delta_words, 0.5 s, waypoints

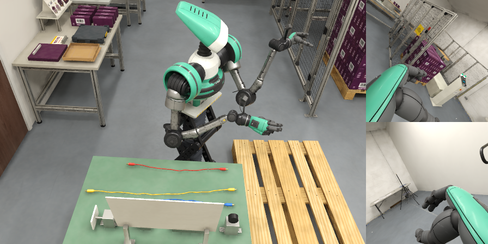R 493 1047 1187, 90 33 27, 37 -29 -88, 43, tips 15 18 124, 24 74 126, 6 77 125, -10 40 66, -22 39 59. L 713 804 1616, 99 16 -6, -6 2 -100, 96, tips 15 12 123, 21 -106 124, 4 -106 125, -13 -107 122, -28 -104 102. Base. Camera 1380, 2 66 75, 100 -3 0

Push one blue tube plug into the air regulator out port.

R left 50 down 90 near 70 tipnear 2 cw 11 tipleft 14 close 18t500510499i500492499m500490499r500500500l500500500 L right 1 up 1 tipaway 0 B500500501
